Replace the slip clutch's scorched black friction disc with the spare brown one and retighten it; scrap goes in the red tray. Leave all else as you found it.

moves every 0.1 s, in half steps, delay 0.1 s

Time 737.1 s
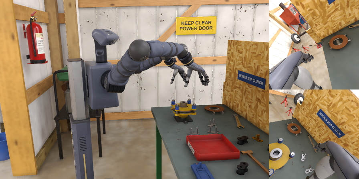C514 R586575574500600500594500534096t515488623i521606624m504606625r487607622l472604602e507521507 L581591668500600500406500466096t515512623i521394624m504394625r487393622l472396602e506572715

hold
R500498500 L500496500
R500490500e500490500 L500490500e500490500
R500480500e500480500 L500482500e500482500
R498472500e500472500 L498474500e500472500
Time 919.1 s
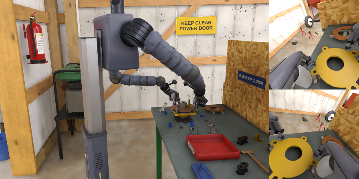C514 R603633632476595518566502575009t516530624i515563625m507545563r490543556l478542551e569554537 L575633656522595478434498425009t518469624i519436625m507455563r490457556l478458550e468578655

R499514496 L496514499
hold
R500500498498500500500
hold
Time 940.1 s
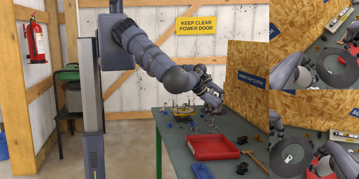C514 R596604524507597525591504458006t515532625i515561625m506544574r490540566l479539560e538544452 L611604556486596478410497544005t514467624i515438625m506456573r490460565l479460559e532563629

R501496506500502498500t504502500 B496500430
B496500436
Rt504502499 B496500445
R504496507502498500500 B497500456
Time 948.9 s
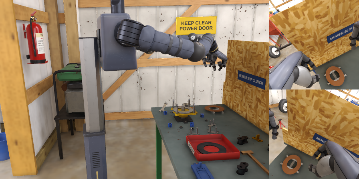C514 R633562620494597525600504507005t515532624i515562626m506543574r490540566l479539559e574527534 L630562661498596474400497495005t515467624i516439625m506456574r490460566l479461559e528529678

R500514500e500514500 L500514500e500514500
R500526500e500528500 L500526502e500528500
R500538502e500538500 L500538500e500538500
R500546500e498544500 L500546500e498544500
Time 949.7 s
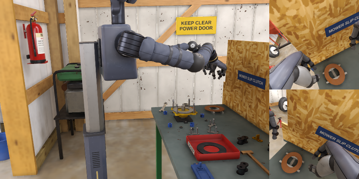C514 R633576620494597525600504507005t515532624i515562626m506543574r490540566l479539559e574540534 L630576661498596474400497495005t515467624i516439625m506456574r490460566l479461559e528542678

R500542500e500542500 L500542500e500542500
R500540500e500542500 L500540500e500542500
R500540500e500542500 L500538500e500542500
R500540500e500542500 L500540500e500542500
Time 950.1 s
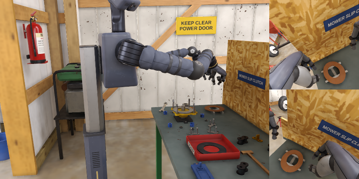C514 R633586620494597525600504507005t515532624i515562626m506543574r490540566l479539559e574549534 L630586661498596474400497495005t515467624i516439625m506456574r490460566l479461559e528551678

R498542498e500542500 L498542498e500542500
R498538498e500538500 L498538500e500538500
R500536500e500536500 L500536500e500536500
R500536500e500538500 L500536500e500538500
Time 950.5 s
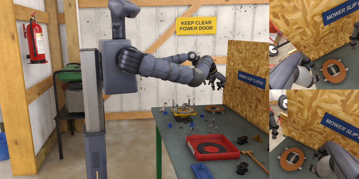C514 R633595620494597525600504507005t515532624i515562626m506543574r490540566l479539559e574558534 L630595661498596474400497495005t515467624i516439625m506456574r490460566l479461559e528560678

R500534500e502538500 L500534500e500538502
R500526500e502534500 L500526500e502534502
R500514500 L500514500e500520502
hold
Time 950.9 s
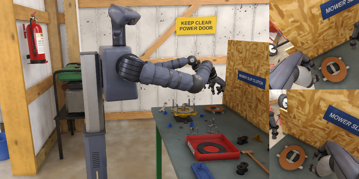C514 R633602620494597525600504507005t515532624i515562626m506543574r490540566l479539559e574566534 L630602661498596474400497495005t515467624i516439625m506456574r490460566l479461559e528569678

hold
hold
hold
hold
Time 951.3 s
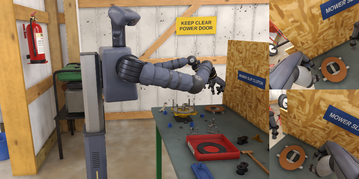C514 R633602620494597525600504507005t515532624i515562626m506543574r490540566l479539559e574567534 L630602661498596474400497495005t515467624i516439625m506456574r490460566l479461559e528569678

R508526500e498502502 L508526500
R515552503e499498504 L517550503
R524574505e499492513 L525574503
R530582506e495492524 L529582504
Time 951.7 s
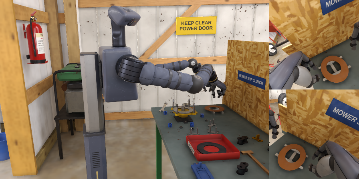C514 R634608620494597525600504507005t515532624i515562626m506543574r490540566l479539559e574567535 L632607662498596474400496495005t515467624i516439625m506456574r490460566l479461559e529571676

R525572503e491496526 L526574505
R519552502e489500525 L517554505
R508526500e495498515 L508528500
Re499500504
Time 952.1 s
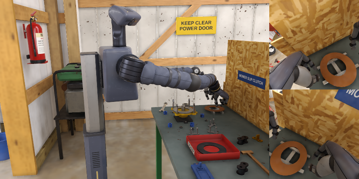C514 R640623621494597525600504507005t515532624i515562626m506543574r490540566l479539559e573566540 L637623663498596473400496495005t515467624i516439625m506456574r490460566l479461559e535574669

hold
hold
R502522502 L502520502
R505542505 L504540501
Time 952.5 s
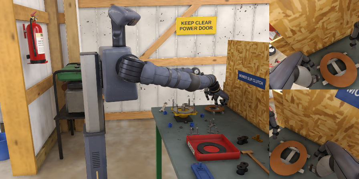C514 R640624621494597525600504507005t515532624i515562626m506543574r490540566l479539559e572566541 L637624663498596474400497495005t515467624i516439625m506456574r490460566l479461559e535574668

R503548505 L504548499
R501542504 L504542497
R499528506 L501528494
R498516511 L500514488
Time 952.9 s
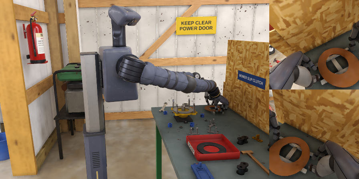C514 R641634622494597525600504507005t515532624i515562626m506543574r490540566l479539559e569569546 L638634662498596473400496495005t515467624i516439625m506456574r490460566l479461559e537576664

R499506515 L500506488
R499502515 L501502487
L500500492
Ri500499500 L500500492
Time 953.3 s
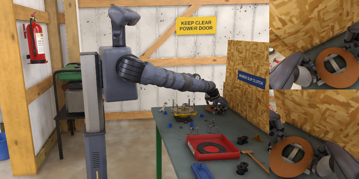C514 R641635625494597525600504507005t514532624i515562626m506543575r490540566l479539559e565569554 L638635660498596474400497494005t514467624i515439625m506456574r490460566l479461559e537577663

R497498505 Lt501501500
hold
R497496505 L501498494
R497488507 L501490496
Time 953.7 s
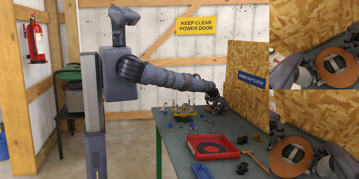C514 R641635625494597525600504506005t514532624i515562626m506543575r490540566l479539559e564568554 L638635660498597474400497494006t514468624i515439625m506456574r490460566l479461559e537578663

R497478507t502500501i500498499 L501480494
R495462505 L498462492
R494446501t503500500 L496446491t502500500
R492424502 L496424491
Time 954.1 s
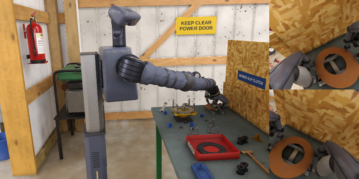C514 R641631625494597525600504506006t514532625i515561625m506543575r490540566l479539559e567568550 L638631660498597474400497494006t514468624i515439625m506456574r490460566l479461559e536577665

R490408500e532460459 L494408489
R483402495t503501500e535448454 L487404484t502500501
R471408490 L475410479
R448432476 L451434463e462492543
